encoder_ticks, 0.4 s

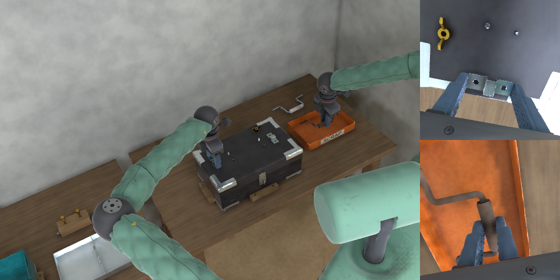R joints -51 112 23 96 102 -60 -61, 695 -661 66, 0 0 -100, -97 22 0, 17. L joints 94 13 -99 86 -86 82 150, 797 -141 176, 0 0 -100, -97 23 0, 59. Torso joints 671. Base. Camera -159 486 1413, 59 -39 -70, -64 -76 -12
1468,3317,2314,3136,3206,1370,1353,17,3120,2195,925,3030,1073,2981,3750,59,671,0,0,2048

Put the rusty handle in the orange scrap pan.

1420,3346,2294,3121,3220,1438,1353,0,3119,2195,924,3031,1072,2980,3750,49,673,0,0,2048
